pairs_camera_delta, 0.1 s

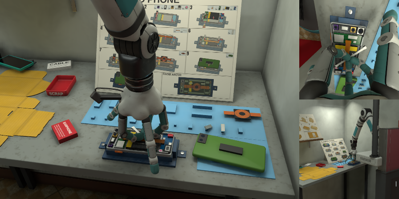R -16 92 667, 4 82 57, 85 -33 42, 2, tips 0 -8 133, 107 -35 134, 6 7 134, -6 7 133, -104 -34 136. Base. Camera 485, -4 -82 -57

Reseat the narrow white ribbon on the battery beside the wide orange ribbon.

position x=-1 y=+0 z=+0 rotation rx=-0.1 ry=+0.0 rz=+0.1 grip=-1 thumb thumb_x=+0 thumb_y=+3 thumb_z=-2 index index_x=-1 index_y=+0 index_z=+1 middle middle_x=-4 middle_y=-3 middle_z=-3 ring ring_x=+3 ring_y=-1 ring_z=-2 little little_x=+2 little_y=+1 little_z=+1 | base forward=+0 left=+0 turn_left=+0.0
